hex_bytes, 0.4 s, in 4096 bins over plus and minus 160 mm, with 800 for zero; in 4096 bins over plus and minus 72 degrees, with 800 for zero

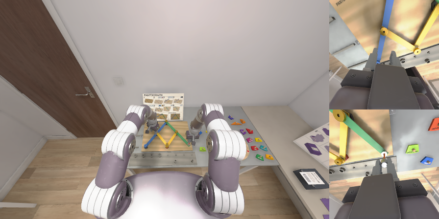R 212 848 421, 0 100 0, 100 0 2, 19. L -93 839 502, 0 100 1, 83 0 -55, 37. Base. Camera 969, 0 74 67, 100 0 0

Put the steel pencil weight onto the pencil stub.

8087FD89A800800800FFF8008008008008008009A8800800800
